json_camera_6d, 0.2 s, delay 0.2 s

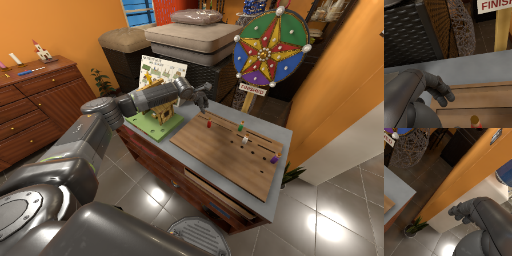R 505 -8 203, 1 68 73, 50 -64 59, 96, tips 15 -12 123, 21 106 124, 4 106 125, -13 107 122, -28 104 102. L 72 -108 722, 36 69 62, -25 72 -65, 38, tips 15 -21 125, 24 -73 125, 7 -73 125, -10 -41 66, -21 -39 59. Base. Head 20 46. Camera 606, -1 -68 -73
{"right": {"position": [0.505, -0.008, 0.203], "rotation": [-0.866, -0.362, 0.346, 0.501, -0.636, 0.587], "gripper": 0.096, "thumb": [0.015, -0.012, 0.123], "index": [0.021, 0.106, 0.124], "middle": [0.004, 0.106, 0.125], "ring": [-0.013, 0.107, 0.122], "little": [-0.028, 0.104, 0.102]}, "left": {"position": [0.072, -0.108, 0.722], "rotation": [0.897, -0.078, -0.435, -0.254, 0.715, -0.651], "gripper": 0.038, "thumb": [0.015, -0.021, 0.125], "index": [0.024, -0.073, 0.125], "middle": [0.007, -0.073, 0.125], "ring": [-0.010, -0.041, 0.066], "little": [-0.021, -0.039, 0.059]}, "base": [0.000, 0.000, 0.000], "head": [0.349, 0.804]}

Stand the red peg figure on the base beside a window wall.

{"right": {"position": [0.505, -0.008, 0.203], "rotation": [-0.866, -0.362, 0.346, 0.500, -0.636, 0.587], "gripper": 0.096, "thumb": [0.015, -0.012, 0.123], "index": [0.021, 0.106, 0.124], "middle": [0.004, 0.106, 0.125], "ring": [-0.013, 0.107, 0.122], "little": [-0.028, 0.104, 0.102]}, "left": {"position": [0.104, -0.071, 0.747], "rotation": [0.887, -0.133, -0.443, -0.224, 0.713, -0.665], "gripper": 0.038, "thumb": [0.015, -0.021, 0.125], "index": [0.024, -0.073, 0.126], "middle": [0.007, -0.073, 0.125], "ring": [-0.010, -0.041, 0.066], "little": [-0.022, -0.039, 0.059]}, "base": [0.000, 0.000, 0.000], "head": [0.348, 0.803]}
